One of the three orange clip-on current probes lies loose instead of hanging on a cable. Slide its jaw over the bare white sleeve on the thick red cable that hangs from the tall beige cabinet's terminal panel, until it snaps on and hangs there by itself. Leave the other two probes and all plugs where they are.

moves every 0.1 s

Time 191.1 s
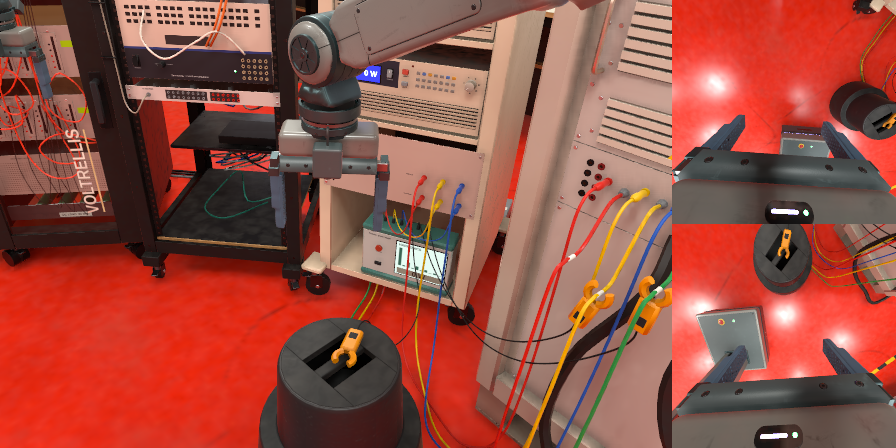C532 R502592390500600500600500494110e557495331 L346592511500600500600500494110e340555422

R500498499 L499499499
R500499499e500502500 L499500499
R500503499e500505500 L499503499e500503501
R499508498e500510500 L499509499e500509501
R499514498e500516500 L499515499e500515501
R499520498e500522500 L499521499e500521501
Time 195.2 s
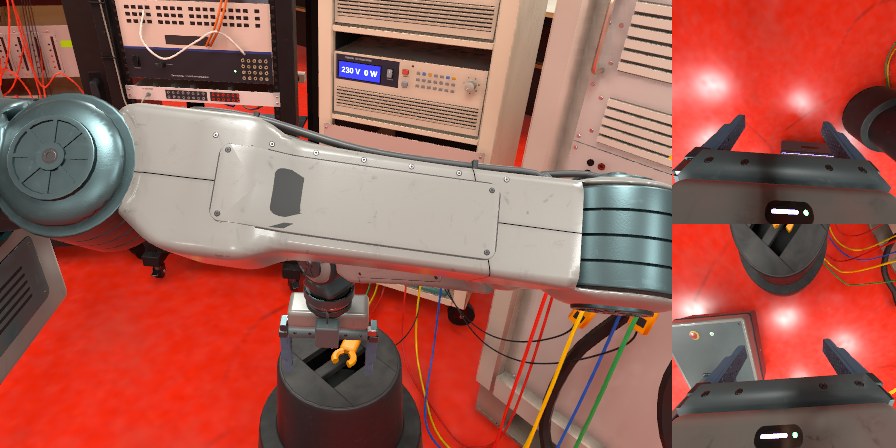C532 R502657390500600499600500494110e557560331 L346657511500600500600500494110e340620422

R503503511
R503505515499501500500
R503506518499501500493
R505509527498502500500
R506513538498503500500
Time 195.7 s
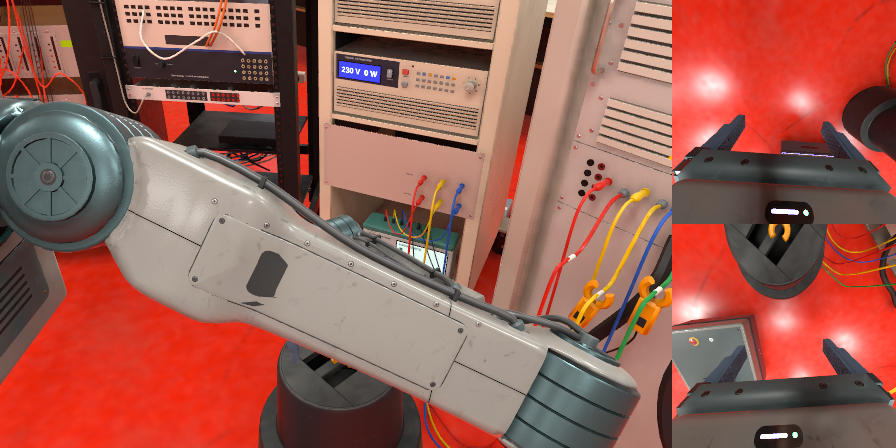C532 R504660397500600498600500492110e548589319 L346657511500600500600500494110e340620422

R508517549497504500500
R509521556497505499500
R510523561496506499486
R510525563495506499500 L499499499
R510526564495506499494
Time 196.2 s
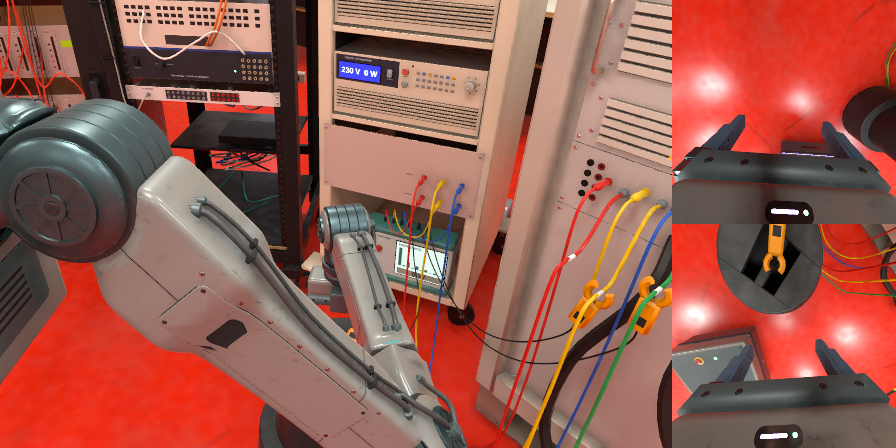C532 R508669419500600493599499485083e524626332 L346657511500600500600500494110e340620422

R511527564495506499500
R511528563495507499493
R512530562495507499500
R512531561495507498493
R512533560495508498500
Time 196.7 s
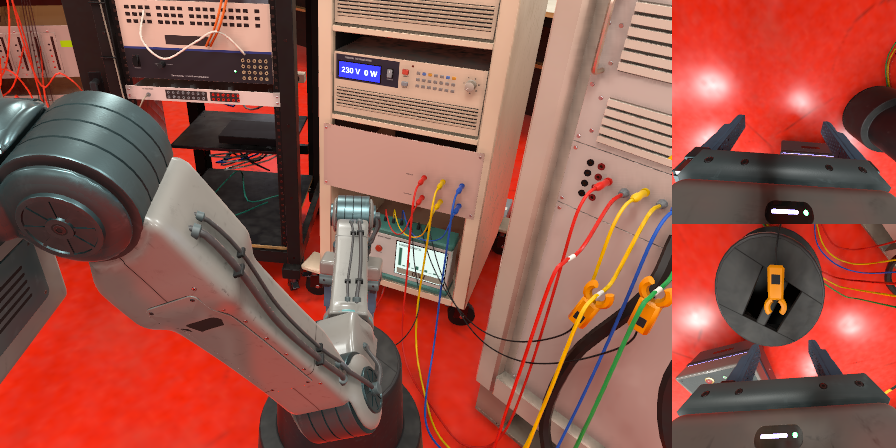C532 R513680444499599485597498476069e505638360 L346657511500600500600500494110e340620422

R512534557495508498493
R512535552494509498500
R511533544495508498500
R509529535495507498500
R507521524497505498500
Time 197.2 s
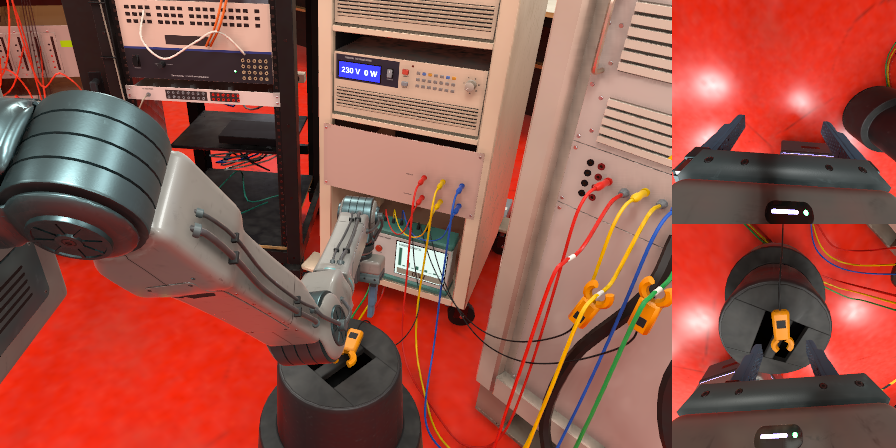C532 R516694463498597477594494467062e494633386 L346657511500600500600500494110e340620422

R505512513
hold
hold
R501500500
hold
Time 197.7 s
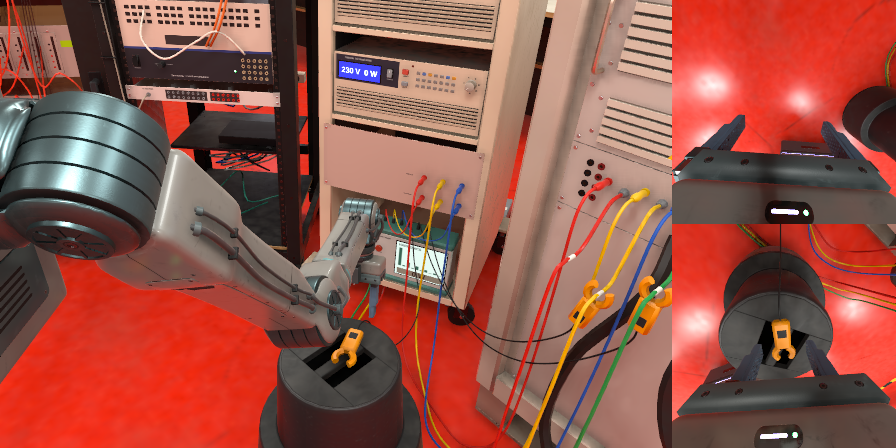C532 R517696465498597476593493465062e493630392 L346657511500600500600500494110e340620422

hold
hold
R499507498501500501500
R499516497501500502500
R499527496502501503500
R499533497502501504492
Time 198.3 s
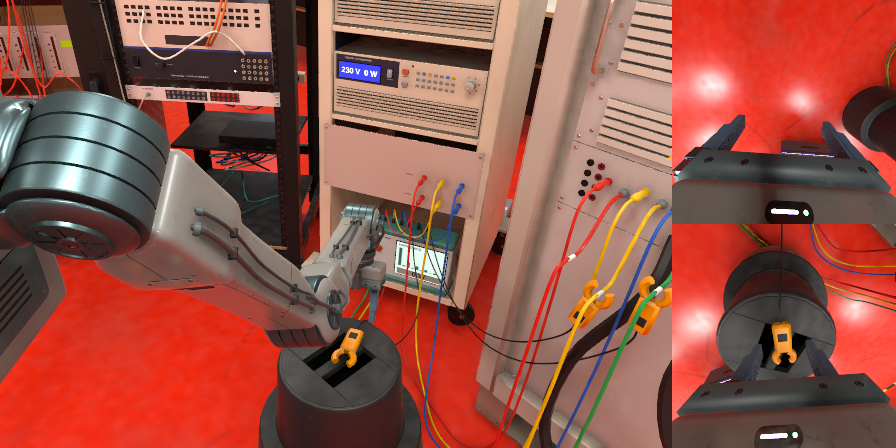C532 R517700465497597477593495465062e493630392 L346657511500600500600500494110e340620422

R499533498502501503500
R499530499502500502484
R499524500
R499518499
hold
